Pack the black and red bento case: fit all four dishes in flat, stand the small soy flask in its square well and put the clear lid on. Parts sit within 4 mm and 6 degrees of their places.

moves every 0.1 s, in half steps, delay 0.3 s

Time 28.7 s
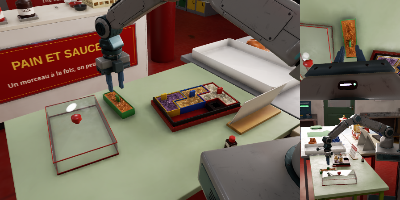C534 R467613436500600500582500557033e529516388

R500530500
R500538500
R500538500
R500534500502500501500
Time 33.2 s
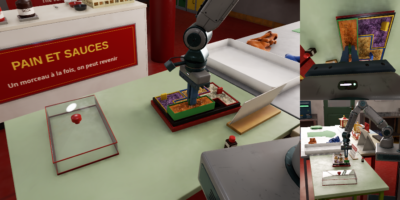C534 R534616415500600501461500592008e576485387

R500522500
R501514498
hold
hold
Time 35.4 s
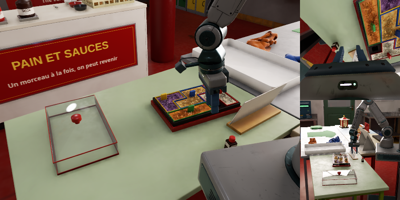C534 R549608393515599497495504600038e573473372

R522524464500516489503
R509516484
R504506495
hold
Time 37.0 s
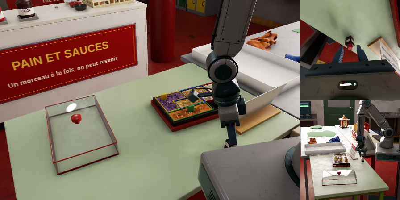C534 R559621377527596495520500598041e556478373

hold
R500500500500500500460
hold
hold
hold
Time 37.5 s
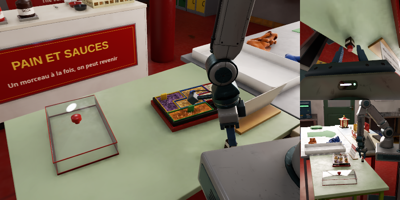C534 R559622377527596495520500598041e554479374

R500488500
R499470502
R500448509
R502426521
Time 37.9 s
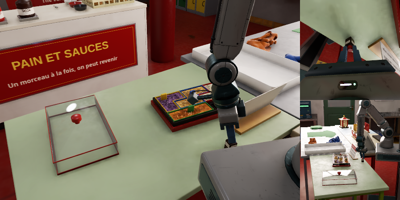C534 R559622377527596495520500598017e554479374

R502420540
R500430564498498499500
R500448585498496499500
R500468598498496499500
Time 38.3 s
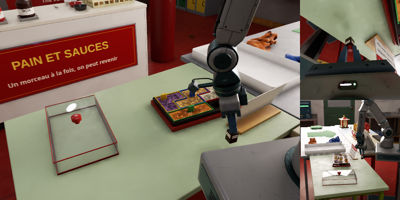C534 R559611379527596495520499598017e565471367

R502486604500496500500
R501498606500496500500
R501506601500496500500
R501512597502496501500
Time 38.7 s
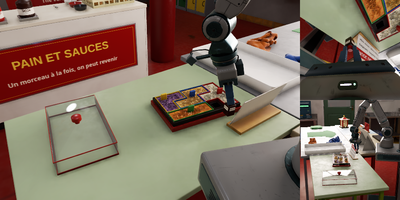C534 R559599396527596495518501598017e574468365

R502518580
R502524551500498500500
R502520525
R500510509
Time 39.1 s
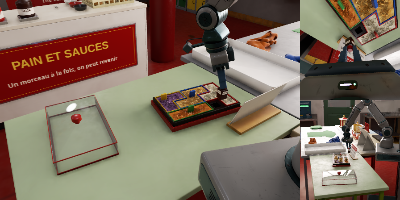C534 R559600415527596494515501599017e575476376

hold
hold
hold
R498514499502494501500
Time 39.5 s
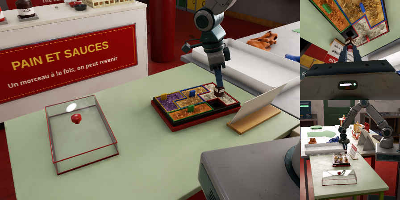C534 R560604425527596495514501599017e575480382

R496528500502490501500
R496532500503490499500
R498530499503494499500
R501530498
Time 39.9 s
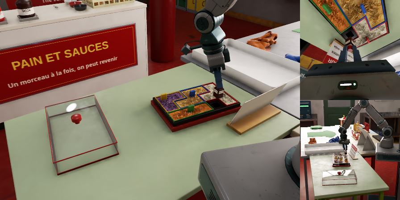C534 R559606425527596497511501599017e575481382

R500528500
R500526500
R501526498
R500526500
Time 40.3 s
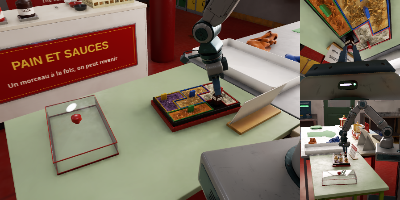C534 R559613425528596499507499600017e572484385

R500524500
R500514500
hold
hold
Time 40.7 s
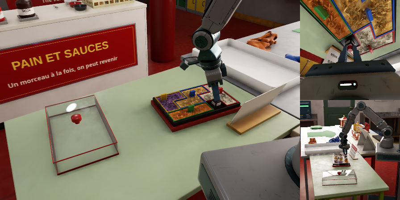C534 R559619425528596499507499600017e571488388

R500500500499500502523
hold
R500500500500500500500
hold
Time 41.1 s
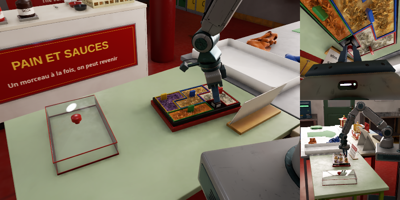C534 R559619426528596499507499600017e570489389

hold
hold
R500480500
R496460498e517476481
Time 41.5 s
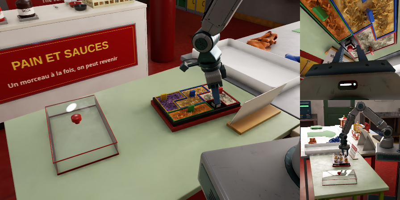C534 R559620426527596499507499600040e570489389

R480440496499498502500
R458432490498494504503
R430442485498492504500
R411460478498490505500
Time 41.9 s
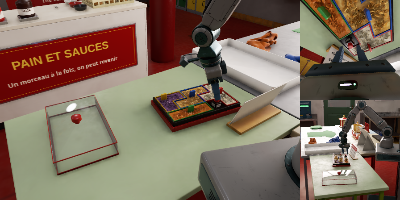C534 R558614425527596499507500600040e572486387

R400478478497488507500
R399488477497488507504
R398494474498488505500
R397498476498488505500
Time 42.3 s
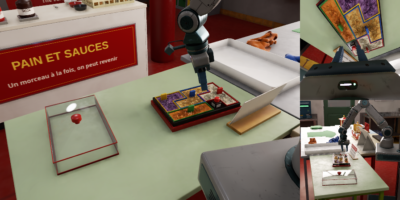C534 R542602421523597499500501600043e570480381

R397500476499488508500
R397502476499488508500
R397500476499488508503
R398500474497488507500
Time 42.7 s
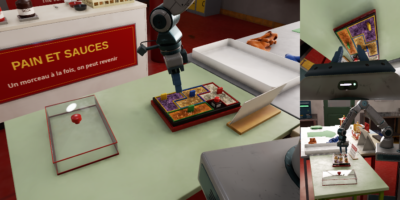C534 R519601416519598499491503600044e561483381

R399500475499488508500
R397502476499488508500
R397502476499488508500
R397500476499488506503
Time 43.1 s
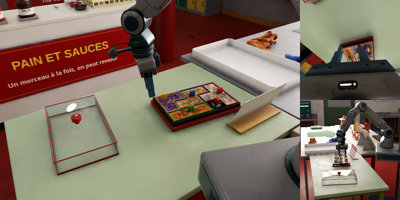C534 R496601411514599499481504598047e551488382

R397500476501488507500e450540500
R397502476500488509500
R399504477499488508500
R399504477499488508500
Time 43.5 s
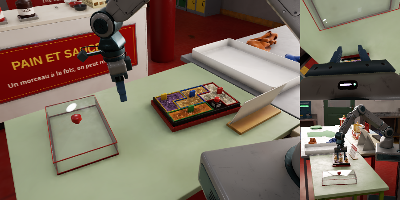C534 R473601406509600499472503596050e540495382

R403510477501488507500
R413514479501490507503
R437520485500492504500
R462522492501496503500
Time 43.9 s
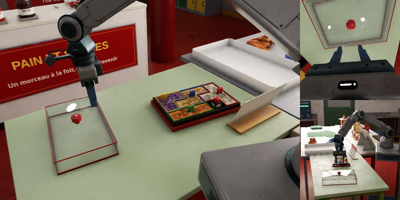C534 R451602400503600499463502593050e528506380

R482514496501498503500
hold
hold
hold
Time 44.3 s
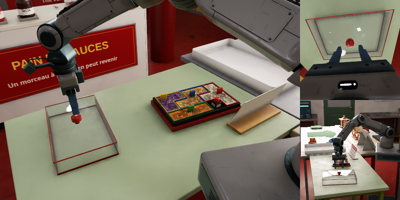C534 R439607397501600500459501591053e518516377

hold
hold
R503514499
R501532498
R500540500
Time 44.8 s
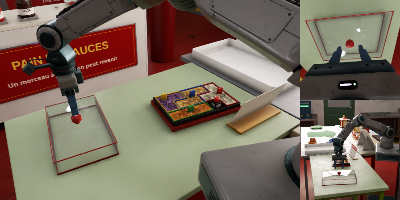C534 R438607397500600500458500591053e518516377

R500540500
R502536501
R502530501
R500516500
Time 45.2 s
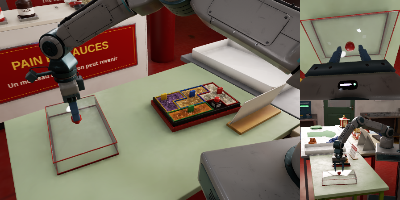C534 R438613397500600500458500591053e516519378

hold
hold
hold
R500500500499500502460
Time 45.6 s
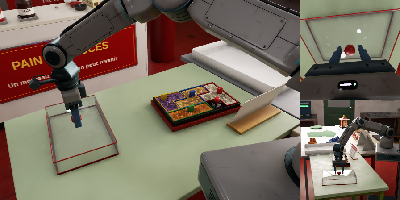C534 R438619397500600500458500591053e515522378

R500500500499500502460
R502500501500500500460
R500498500500500500490
R500496500500500500490
R502480501500500500490
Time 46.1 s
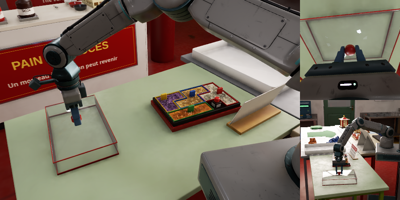C534 R438619397500600500458500591032e516522378

R504458502500502500500
R517434505500508500500
R535420511500516500500
R557424521500524500500
R577438528500534500500
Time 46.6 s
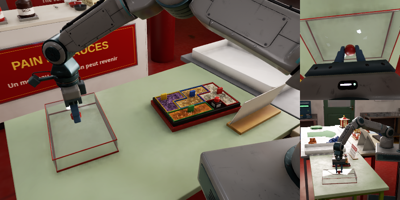C534 R439615397500600500459500591031e517519378

R589458531500540500500
R597474532498542499500e568442510
R599486533499542497500e566452509
R598492535499544497500
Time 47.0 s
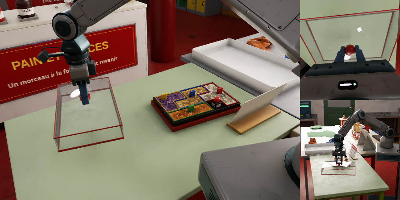C534 R450599402499600500476500597031e527504379

R598496535500544500500
R599498533500544500500
R601498534500542500500
R598498535498542499500
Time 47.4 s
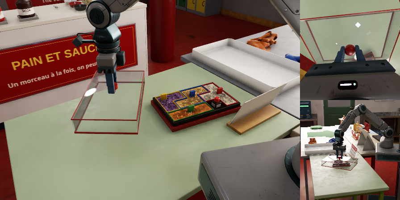C534 R472596409500600500509500600031e542492380

R598498535498544499500
R601500534501544498500
R599498533501544498500
R598498535498544499500
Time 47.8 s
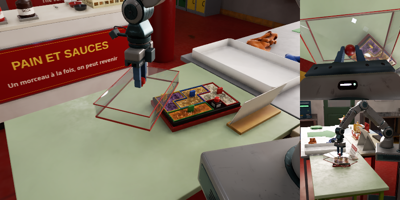C534 R491596415499600500538500593031e553484379

R600502536498544499500
R599504533500542500500
R593508532500540500500
R586512529500538500500
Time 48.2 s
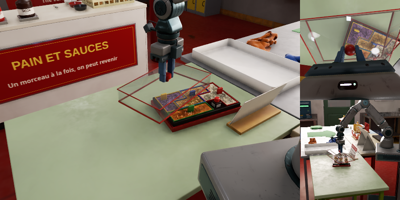C534 R516596424499600500570501572031e563480378

R562518523500528500500
R538520513501516498500
R515512505
hold
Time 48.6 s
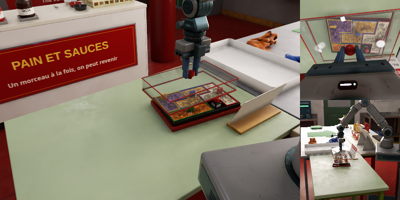C534 R536598431498600500589502546031e571478378

R501498498500500500500
hold
R500502500
R500514500
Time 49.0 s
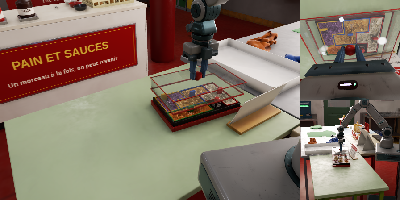C534 R541601433499600500592501540031e572479380

R503528499
R503532499502502501500
R503530499
R502526501
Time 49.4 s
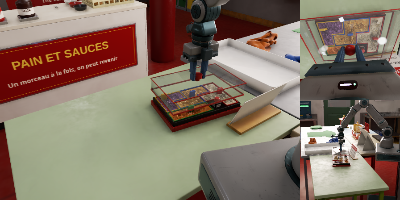C534 R541602433499600500592501540031e572480381

R500526500
R500526500
R500522500
R500512500
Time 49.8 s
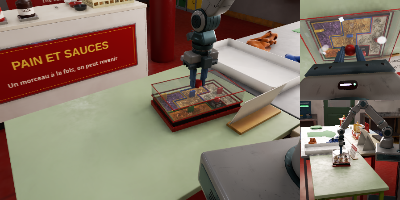C534 R542609432499600501592501539031e571483384

hold
hold
R501502498499500502521
hold
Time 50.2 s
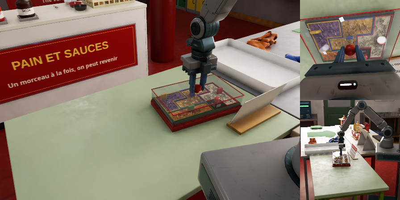C534 R542614433499600501592501539031e569486386

hold
R500500500
R500490500
R500470500
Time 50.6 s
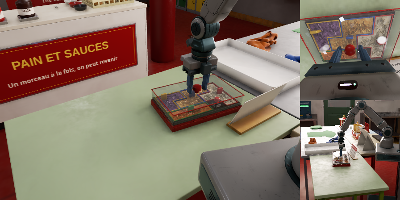C534 R542614432499600501592501539052e570486386

R502446496500500500503
R504424491
R508414477500500500510
R514416463
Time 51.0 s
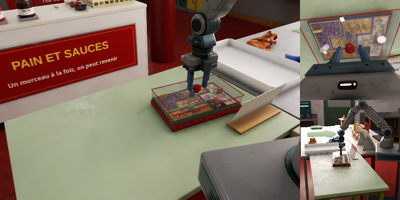C534 R542610432498600501592501539052e570484385

R514430463498500499505
R511452470
R505474483
R503488493
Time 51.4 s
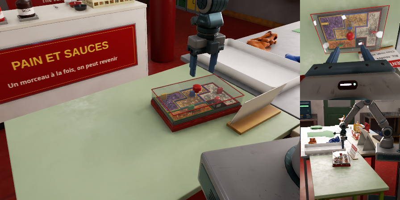C534 R544592426498600501592501539070e574473373

hold
hold
hold
hold
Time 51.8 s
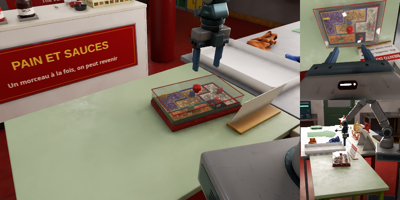C534 R545587423498600500592501539070e576469366

hold
hold
hold
hold
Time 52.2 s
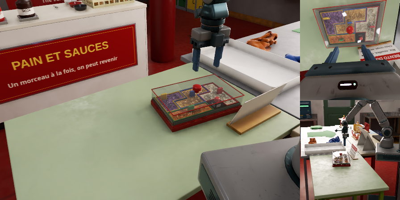C534 R545587423498600500592501539070e576469366

hold
hold
hold
hold
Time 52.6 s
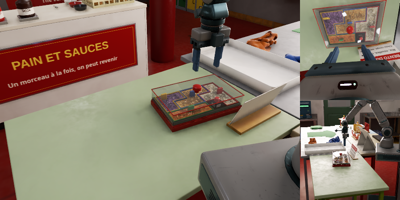C534 R545587423498600500592501539070e576469366

done
